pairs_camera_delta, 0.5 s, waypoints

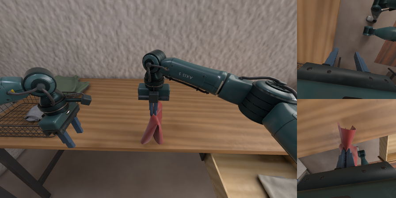R 20 53 527, 0 82 57, 100 3 -5, 4. L -249 128 439, 10 82 56, 0 56 -83, 50. Base. Head 0 34. Camera 1316, 0 -83 -57

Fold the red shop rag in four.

R: position x=+0 y=+0 z=+0 rotation rx=+0.1 ry=+0.0 rz=+0.0 grip=+2 | L: position x=+0 y=+0 z=+0 rotation rx=+0.0 ry=-0.1 rz=+0.0 | base forward=-65 left=-56 turn_left=+0.1
